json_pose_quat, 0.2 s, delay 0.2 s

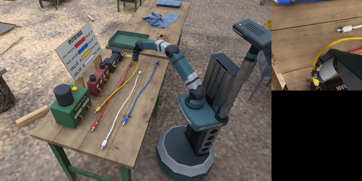R 371 -671 878, 15 -86 -48, 13 50 -86, 2, tips 16 35 124, 16 58 125, 6 45 63. Base. Camera 715 839 1872, -18 -71 -68, -97 24 0
{"arm": {"position": [0.371, -0.671, 0.878], "rotation": [0.098, 0.020, 0.860, -0.500], "gripper": 0.002, "thumb": [0.016, 0.035, 0.124], "index": [0.016, 0.058, 0.125], "middle": [0.006, 0.045, 0.063]}, "base": [0.000, 0.000, 0.000]}

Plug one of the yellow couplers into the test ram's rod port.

{"arm": {"position": [0.387, -0.681, 0.878], "rotation": [0.106, 0.003, 0.856, -0.506], "gripper": 0.000, "thumb": [0.018, 0.065, 0.110], "index": [0.022, 0.027, 0.110], "middle": [0.006, 0.045, 0.062]}}
